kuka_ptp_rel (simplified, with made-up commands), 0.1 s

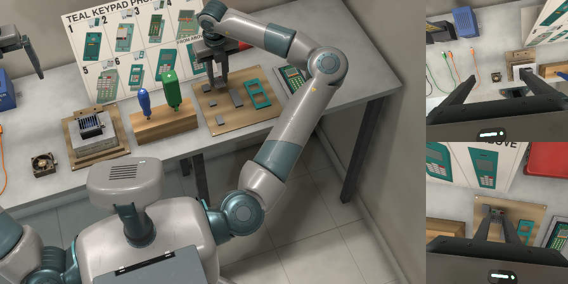R joints 122 54 -105 102 -70 96 -133, 564 -345 50, 0 0 -100, 0 -100 0, 33. L joints 146 26 -124 76 138 -99 39, 580 213 263, 0 0 -100, 0 -100 0, 128. Torso joints 460. Base. Camera -477 -65 1286, 55 -13 -83, -31 -95 -6

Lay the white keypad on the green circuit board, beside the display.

R: PTP_REL {A1 0.81, A2 2.35, A3 -0.34, A4 -0.01, A5 -0.53, A6 1.18, A7 -2.14}
R: GRIP(28.7)
L: PTP_REL {A1 -0.03, A2 0.02, A3 -0.01, A4 0.06, A5 -0.02, A6 0.06, A7 0.01}
